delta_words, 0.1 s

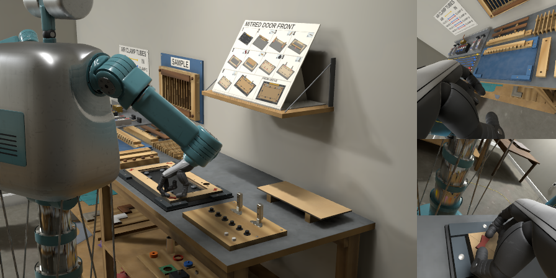R -122 651 1692, -2 98 -21, -98 3 21, 10, tips 17 28 107, 18 63 108, 6 44 63. L -617 340 2057, 0 100 0, -17 0 -99, 21, tips 16 -22 106, 17 -72 108, 7 -44 74. Base. Camera 656, 0 25 97, 100 0 0

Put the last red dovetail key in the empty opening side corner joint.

R up 4 open 4t500497500i499503500m500500500 L open 1t500500500i500500500m500500500 B500500500
